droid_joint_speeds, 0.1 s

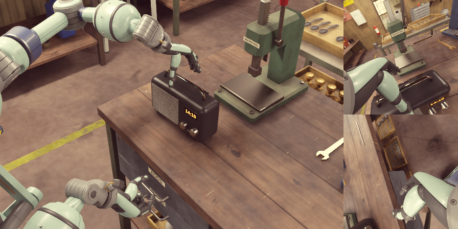R joints 55 13 -74 104 -144 63 -11, 504 178 904, 20 95 -24, 42 -30 -86, 26, tips 15 18 124, 16 75 125, 6 43 74, -10 40 66. L joints -44 89 53 112 56 -82 88, 482 556 1020, 19 -10 -98, -46 -89 -1, 96, tips 15 12 123, 21 -106 124, 4 -106 125, -13 -107 122. Torso joints 378. Camera 806 -469 1775, -26 72 -65, 94 34 0

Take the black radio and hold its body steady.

[0.00, 0.00, 0.00, 0.01, 0.00, 0.00, 0.00, 0.73, 0.000, 0.000, 0.000, 0.000, 0.000, 0.000, 0.000, 0.000, 0.000, 0.000, 0.000, 0.000, -0.06, -0.03, -0.09, 0.03, -0.09, 0.10, 0.09, 0.00, 0.000, 0.000, 0.000, 0.000, 0.000, 0.000, 0.000, 0.000, 0.000, 0.000, 0.000, 0.000, 0.000]
